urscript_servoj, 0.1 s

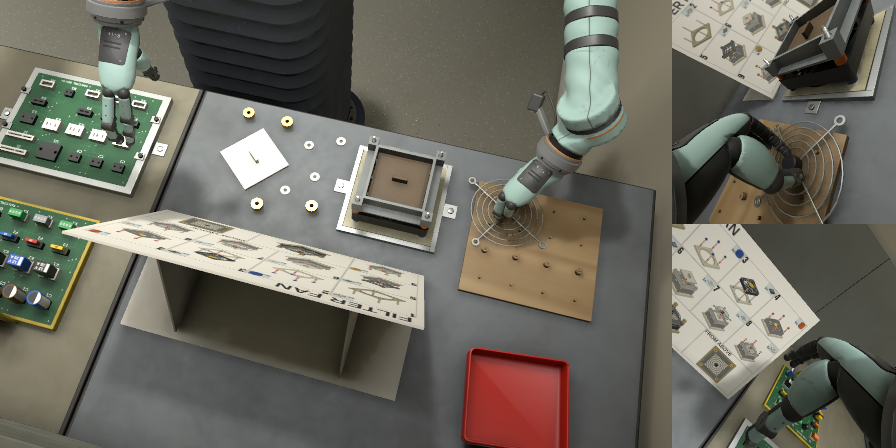R joints 121 25 -119 104 -126 59 -81, 461 14 244, 0 0 -100, 100 0 0, 81, tips 13 -10 103, 18 89 104, 3 90 105. L joints -1 61 -7 73 112 -58 -44, 374 528 25, 0 1 -100, -86 51 0, 10, tips 13 -24 104, 13 -55 104, 6 -37 53. Torso joints 375. Base. Camera 843 374 933, -38 -10 -92, -25 97 0
servoj([2.1188, 0.4375, -2.0754, 1.8142, -2.1957, 1.0277, -1.4110]) # right
rq_move(0) # right
set_thumb([0.013, -0.010, 0.103]) # right
set_index([0.018, 0.089, 0.104]) # right
set_middle([0.003, 0.090, 0.105]) # right
servoj([-0.0191, 1.0635, -0.1234, 1.2700, 1.9504, -1.0045, -0.7688]) # left
rq_move(224) # left
set_thumb([0.013, -0.024, 0.104]) # left
set_index([0.013, -0.055, 0.104]) # left
set_middle([0.006, -0.037, 0.053]) # left
set_torso([0.375])
set_base([0.000, 0.000, 0.0000])

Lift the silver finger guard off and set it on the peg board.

servoj([2.1192, 0.4359, -2.0747, 1.8111, -2.1928, 1.0280, -1.4139]) # right
servoj([-0.0145, 1.0542, -0.1264, 1.2569, 1.9509, -1.0062, -0.7794]) # left
rq_move(185) # left
set_thumb([0.013, -0.015, 0.105]) # left
set_index([0.013, -0.064, 0.105]) # left
set_middle([0.006, -0.036, 0.058]) # left
set_base([0.000, 0.000, -0.0001])
